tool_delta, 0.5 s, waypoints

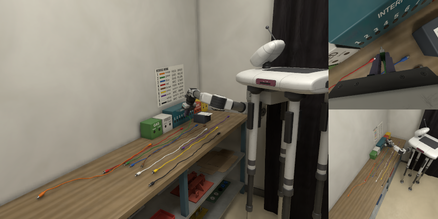R 147 556 1863, -23 91 36, 84 0 54, 13. Base. Camera 668, -2 26 97, 100 7 0

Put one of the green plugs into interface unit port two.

R503481535516501465487 B500500500
